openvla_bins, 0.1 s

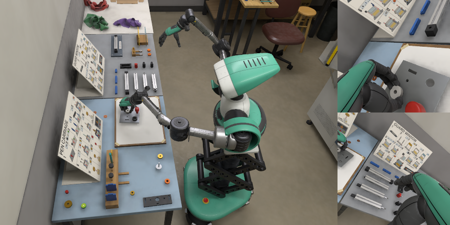R 9 -424 1701, -6 68 73, -100 -5 -3, 96, tips 15 -12 123, 21 106 124, 4 106 125, -13 107 122, -28 104 102. L -257 -14 1702, -9 66 74, 87 41 -26, 20, tips 15 -29 124, 24 -63 125, 7 -64 125, -10 -42 56, -22 -42 51. Base. Camera 1286, 6 -68 -73

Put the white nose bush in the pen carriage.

128 128 128 128 128 128 255 128 128 128 128 128 128 128 128 128 128 128 128 128 128 128 128 129 129 128 128 128 13 128 128 128 128 128 128 128 128 128 128 128 128 128 128 128 128 128 128
